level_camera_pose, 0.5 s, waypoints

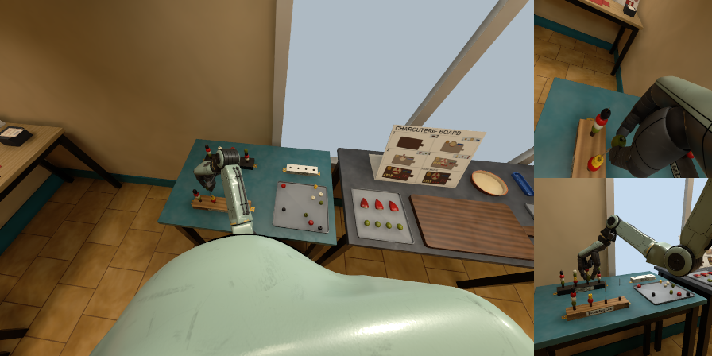R -271 747 459, -7 99 -12, -85 0 53, 4, tips 19 40 148, 21 73 150, 8 54 76, -13 52 68. Base. Camera 927, 0 83 56, 100 0 0
R432687365493599488415500553004t500500500i500500500m500500500r500500500 B500500500

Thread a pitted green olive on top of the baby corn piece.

R432691364493599488415500553000t502513497i502488497
